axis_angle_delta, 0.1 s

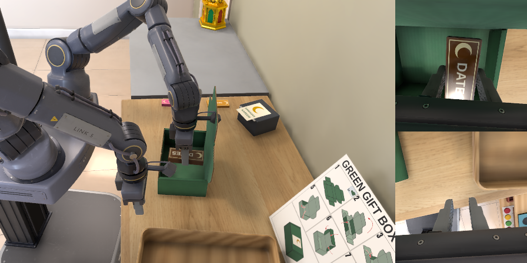R 389 -270 121, 9 1 -100, 7 -100 0, 24. L 492 -62 111, 8 1 -100, 0 -100 -1, 46. Base. Camera 507 -795 842, 1 76 -65, 99 6 9

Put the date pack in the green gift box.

right position: 0.0 0.0 0.0
left position: 0.3 -1.6 0.0; rotation: -0.12 -0.13 0.99 3.6; gripper: 4.1
base: 0.0 0.0 0.0
